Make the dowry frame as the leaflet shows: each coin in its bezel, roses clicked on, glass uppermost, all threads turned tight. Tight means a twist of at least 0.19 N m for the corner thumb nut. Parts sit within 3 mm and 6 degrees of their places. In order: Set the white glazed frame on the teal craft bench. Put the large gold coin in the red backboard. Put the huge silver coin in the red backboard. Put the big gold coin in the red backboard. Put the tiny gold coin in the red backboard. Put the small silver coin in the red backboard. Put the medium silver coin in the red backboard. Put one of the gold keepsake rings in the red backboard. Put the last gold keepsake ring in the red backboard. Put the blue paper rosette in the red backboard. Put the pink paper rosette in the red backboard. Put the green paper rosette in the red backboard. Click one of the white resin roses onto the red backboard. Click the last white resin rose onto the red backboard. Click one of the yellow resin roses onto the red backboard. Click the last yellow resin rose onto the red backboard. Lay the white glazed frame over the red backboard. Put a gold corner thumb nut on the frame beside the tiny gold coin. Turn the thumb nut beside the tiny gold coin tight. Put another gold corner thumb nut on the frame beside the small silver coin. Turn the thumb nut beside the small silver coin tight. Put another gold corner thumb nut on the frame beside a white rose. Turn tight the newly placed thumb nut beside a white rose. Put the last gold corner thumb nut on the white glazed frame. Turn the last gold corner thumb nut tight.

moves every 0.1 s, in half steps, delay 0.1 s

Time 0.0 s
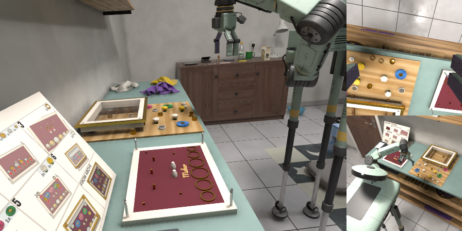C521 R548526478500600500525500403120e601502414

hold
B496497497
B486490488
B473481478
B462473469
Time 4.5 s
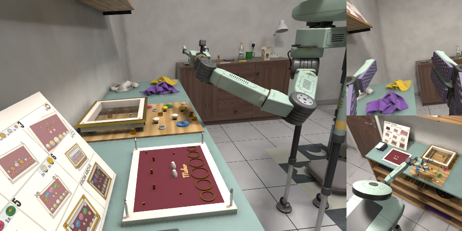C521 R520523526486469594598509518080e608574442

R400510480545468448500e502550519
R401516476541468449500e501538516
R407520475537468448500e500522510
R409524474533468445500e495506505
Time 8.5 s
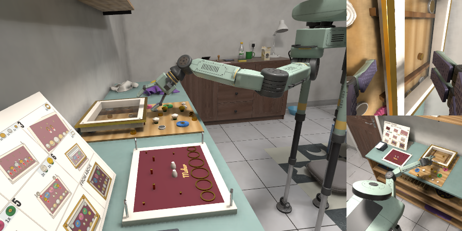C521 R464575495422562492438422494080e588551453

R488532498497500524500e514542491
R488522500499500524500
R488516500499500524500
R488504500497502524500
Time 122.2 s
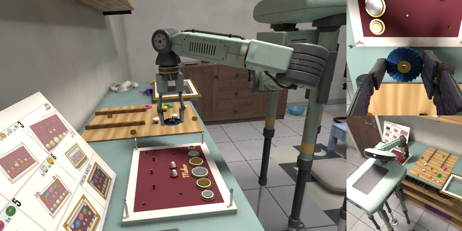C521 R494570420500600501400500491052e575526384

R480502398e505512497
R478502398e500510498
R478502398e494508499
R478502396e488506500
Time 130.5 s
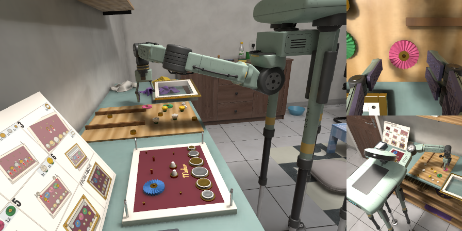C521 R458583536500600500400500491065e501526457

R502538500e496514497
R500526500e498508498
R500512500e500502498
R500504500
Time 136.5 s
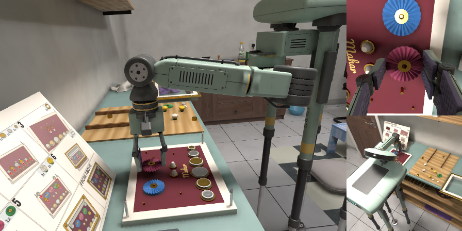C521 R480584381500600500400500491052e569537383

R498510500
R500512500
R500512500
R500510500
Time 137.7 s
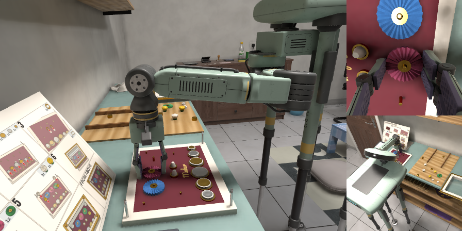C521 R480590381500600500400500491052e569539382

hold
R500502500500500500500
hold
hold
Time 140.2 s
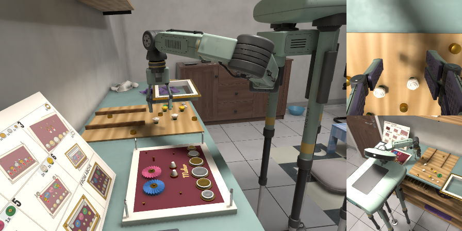C521 R483570457500600500400500490062e547520395

R505500607
R502500609e427512550
R502500609e425514556
R503500607e434498564
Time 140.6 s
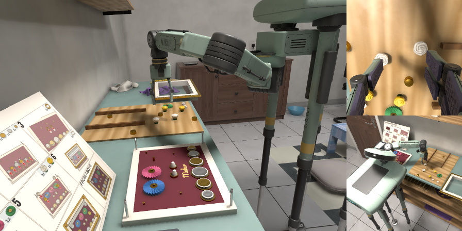C521 R484570484500600500400500490062e533518406

R505500607e441488572
R505500607
R504500611e437516581
R505500607e440522584
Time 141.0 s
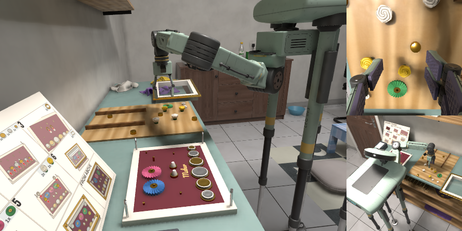C521 R485570507500600500400500490062e519517422

R503508605e452508586
R504516599e463500584
R503528578e472508566
R501542547e480520537
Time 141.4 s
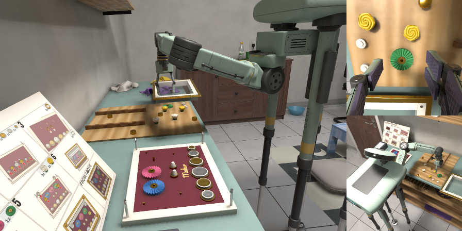C521 R486572530500600499400500490062e508520441

R500544522e489518514
R501532506
R500518500
hold
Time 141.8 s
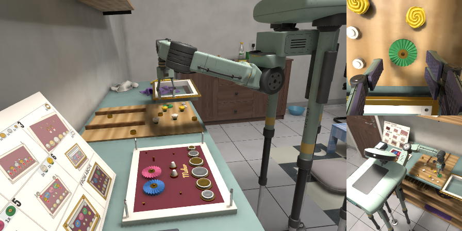C521 R486580534500600500400500490062e505523446

hold
hold
R502514498
R504530499
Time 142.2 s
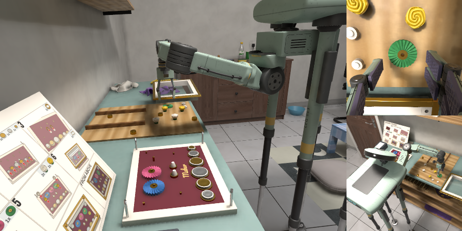C521 R486581534500600500400500490062e505523446

R504542499
R502544500
R500536500
R500524500
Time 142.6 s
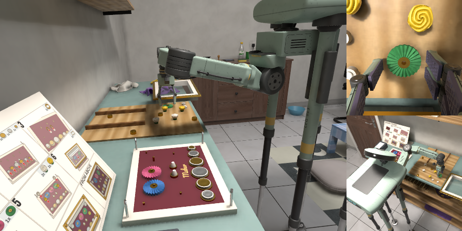C521 R486589534500600500400500490062e504528445

R500512500
R500504500e502494500
hold
R500498500500502500484
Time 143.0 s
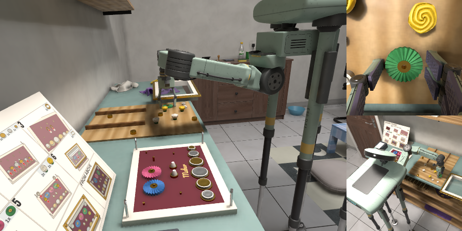C521 R486592534500600500400500490062e503529445

R500500500
R500500500500500500500
hold
hold
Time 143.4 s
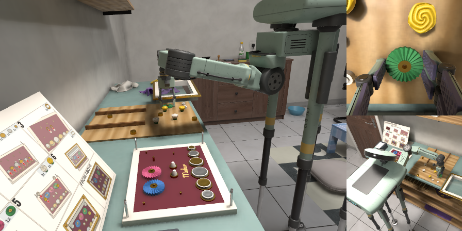C521 R487592534500600500400500491052e503529445

hold
R500500500500500500493
hold
R500500500500500500504
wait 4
R500488500
R500470500
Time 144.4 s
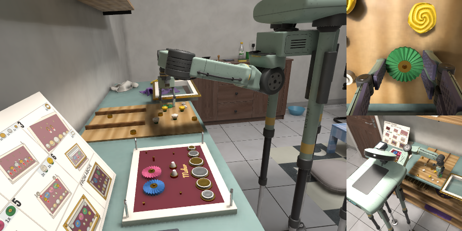C521 R487592534500600500400500491052e503529445

R501444496
R500424490e513462495
R499420467e521460476
R497426442e528468455
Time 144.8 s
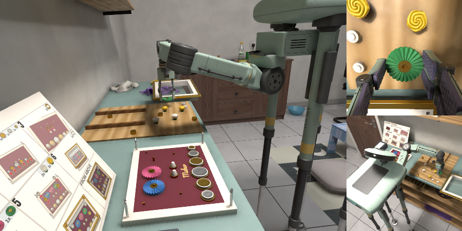C521 R487578532500600500400500491052e505524444

R495454415e534484431
R494480399
R494494389
R496500389e548512416
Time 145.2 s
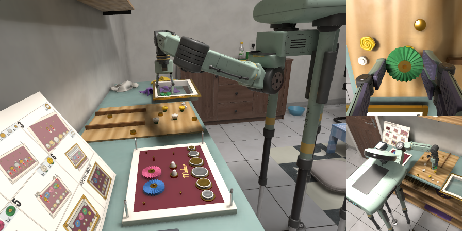C521 R485570513499600501400500491052e512520430

R495502393e553510421
R496502391e556514424
R496500391e557520430
R495500393e560516437
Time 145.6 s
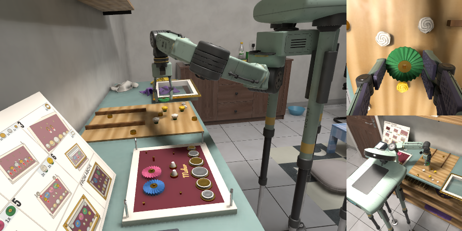C521 R484570489500600501400500491052e524523412

R493500393
R493500393
R494502391e562512453
R496500389e573484460
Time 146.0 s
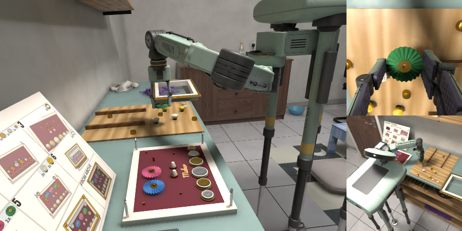C521 R483570466500600501400500491052e537528398

R496500391e572482466
R495500393e561502470
R494500391e552514474
R494500391e549510477
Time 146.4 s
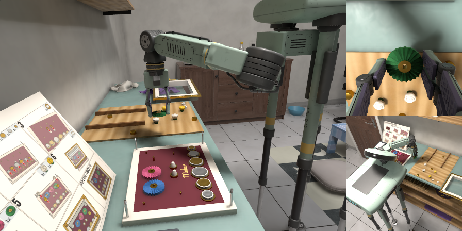C521 R482570445500600501400500491052e552527390

R496500391e552484486
R496500391e549480490
R496500391e537494491
R494506397e524510491
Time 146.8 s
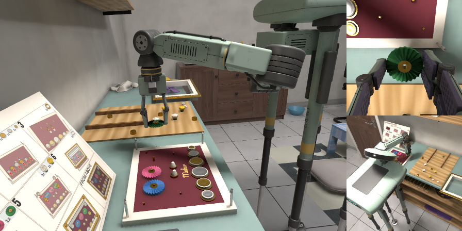C521 R481570418500600501400500491052e563526387

R495522403e518520489
R496536418e517526489
R496548448e510526492
R498552477
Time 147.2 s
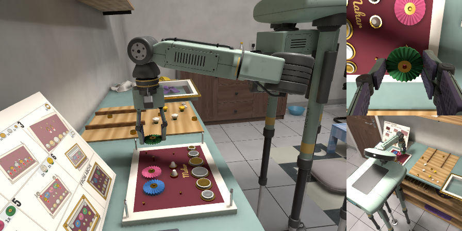C521 R480575399500600501400500491052e567530384

R499542494
R500528498
R500512500
hold
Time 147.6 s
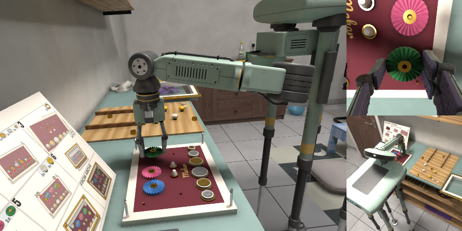C521 R480583397500600500400500491052e568535383

hold
R500502502
R498504502
R498508502
R498510502
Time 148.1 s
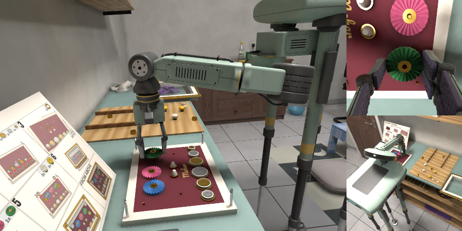C521 R480584397500600500400500491052e568535383

R500512500
R500512500
R500512500
R500510500
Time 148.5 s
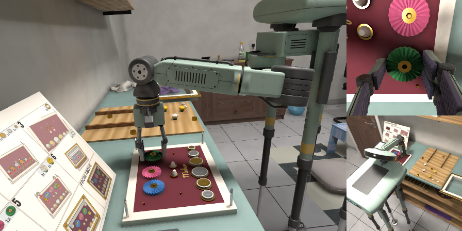C521 R480586397500600500400500491052e568537383

R500510500
R500510500
R500510500
R500508500
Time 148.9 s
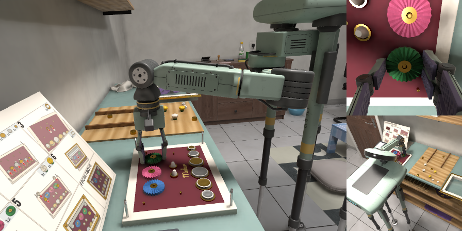C521 R480588397500600500400500491052e568538383

R500508500
hold
hold
R500502500500498500510
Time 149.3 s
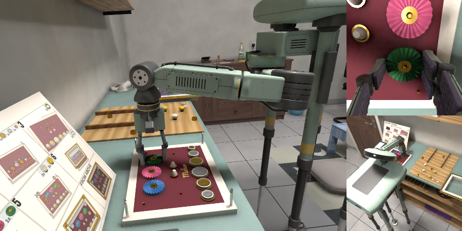C521 R480590397500600500400500491052e568539383

Re502492500
R500502500500500500500
hold
hold
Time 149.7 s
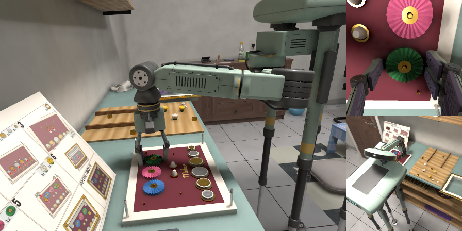C521 R480590397500600500400500490062e568538383

R500490500
R500474500
R499452504
R500430510500500500478
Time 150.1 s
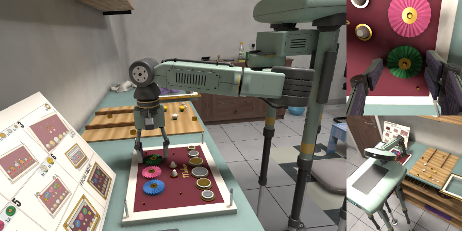C521 R480586398500600500400500490062e568537383

R500424533e487456512
R496432558e481456514
R493456584e473470515
R492480598e466480516
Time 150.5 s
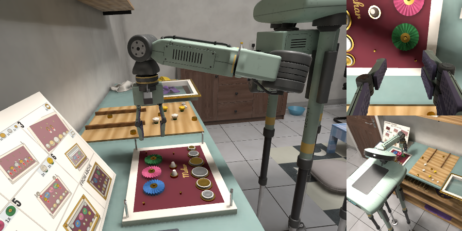C521 R479571407499600500400499490048e566529385

R493494603e462484517
R493498607e458486518
R493500607e453488521
R493500605e450488525
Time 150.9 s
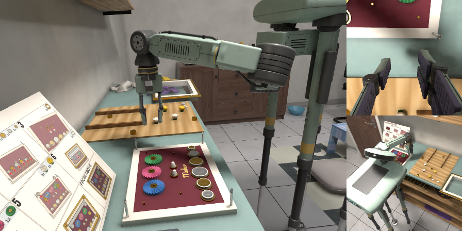C521 R477570430500600500400500490040e558525389

R495500607e447488528
R493500605e445486532
R493502607e441486537
R493502605e441488541
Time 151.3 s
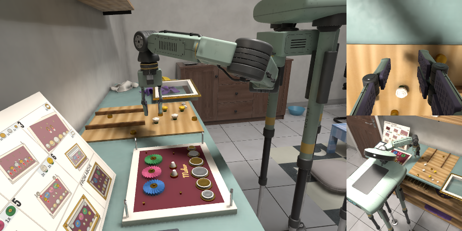C521 R476570453500600500400500490040e547522395

R494506601e442490543
R493510596e444492546
R495522576e454500538
R496534550
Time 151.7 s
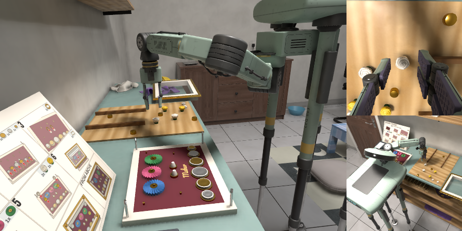C521 R475572474500600500400500490040e534519404

R499538526
R500530508
R500516502
hold
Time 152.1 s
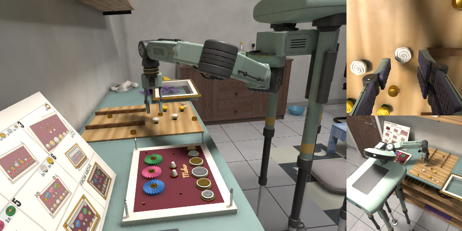C521 R474579479500600500400500490040e529522407

hold
R502514498
R504528499500502500500
R504540499e499514496
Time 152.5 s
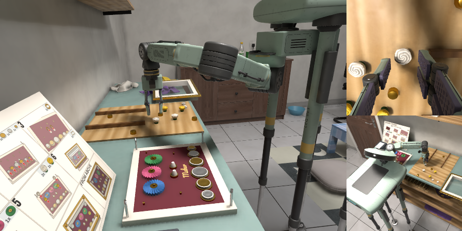C521 R475581479500600500400500490040e529523407

R502542498e498512498
R500534498
R500524500500500500500
R500514500
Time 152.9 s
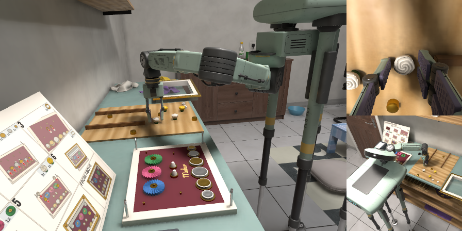C521 R475589479500600500400500491040e529526406

hold
hold
R500498500500500500460
hold
hold
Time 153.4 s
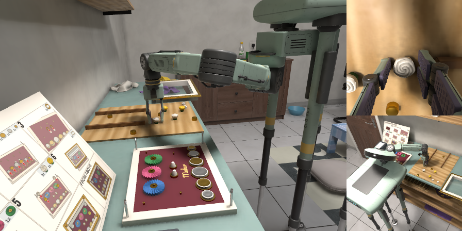C521 R475590479500600500400500491040e528527406

hold
hold
hold
hold
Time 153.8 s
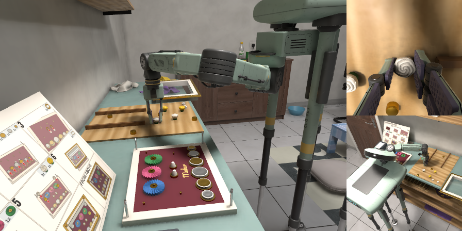C521 R475590479500600500400500491029e528527406

hold
R500486500
R500470500
R501444494
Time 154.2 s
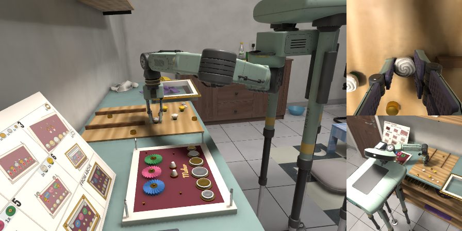C521 R475589479500600500400500491028e528527406

R501426484e516464501
R501424457e531466488
R500438429e544478474
R503464407e555496460
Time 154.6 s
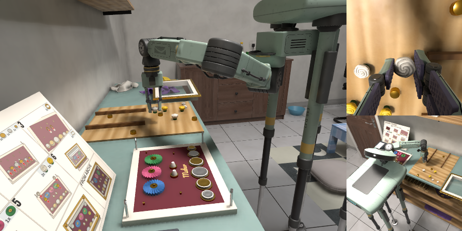C521 R475575474500600500400500491028e533521405

R503486394e558508457
R502498390e555514460
R501500392e554514464
R502500390e551516468
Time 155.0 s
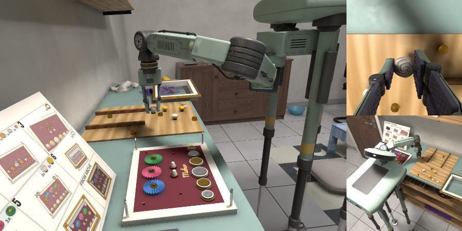C521 R476570453500600500400500491028e545522396

R503500393e548514473
R503500393e546512477
R504500391e543510480
R502500388e538510483
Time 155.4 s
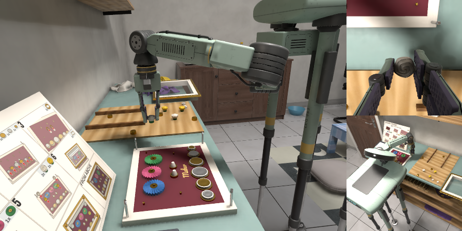C521 R476570429500600500400500491028e556525389

R502500390e529510488
R502500390498498500500e527510489
R502500390e522508492
R502500390e513506495
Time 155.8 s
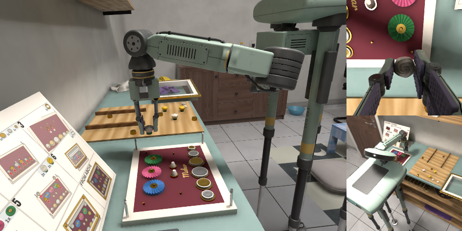C521 R477570405500600500400500491028e563528386

R503500393e509506496
R504500391e505504497
R501500392e498504500
R502500390e491504502
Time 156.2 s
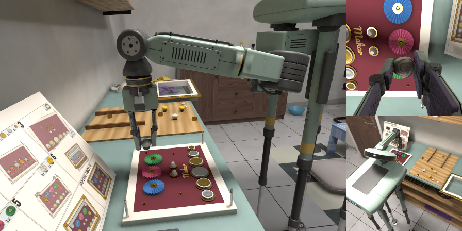C521 R477570381501600501400501490028e565529385

R501506392e483504505
R499522404e479512504
R500538418e481518502
R500552449
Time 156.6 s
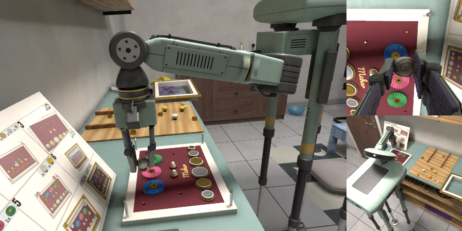C521 R478571358501600501400501490028e561531386

R498554477
R497542493
R498526500
R500514502
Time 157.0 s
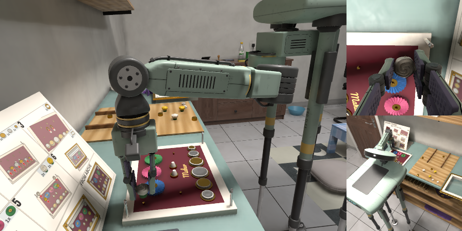C521 R478582351500600500400500490028e560536385

hold
hold
hold
R498502502
R498506502
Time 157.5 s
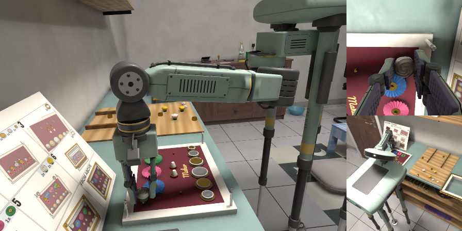C521 R478584351500600500400500490028e561537385

R498510502
R500510502
R500508500
R500508500
